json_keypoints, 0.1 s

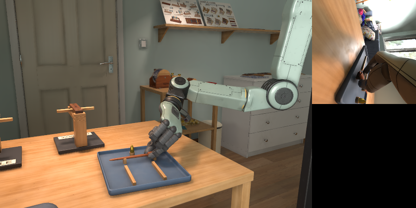R 581 87 827, 68 21 -71, -23 97 7, 2, tips 19 40 149, 21 70 150, 8 52 88, -14 49 78. Base. Camera 641 797 1124, -10 -97 -20, -99 10 0
{"arm": {"points": [500.0, 61.3, 911.8, 583.6, 75.8, 826.3, 578.6, 97.4, 827.9], "thumb": [19.5, 39.9, 148.5], "index": [21.4, 70.2, 150.1], "middle": [7.8, 52.4, 87.9], "ring": [-13.5, 48.9, 78.5]}, "base": [0.0, 0.0, 0.000]}

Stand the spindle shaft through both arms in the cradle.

{"arm": {"points": [500.0, 61.3, 913.7, 583.4, 76.9, 828.3, 578.8, 96.3, 829.7], "thumb": [21.5, 54.5, 143.6], "index": [24.2, 54.1, 144.4], "middle": [7.8, 52.4, 83.9], "ring": [-13.5, 48.8, 74.5]}, "base": [0.1, 0.0, 0.000]}
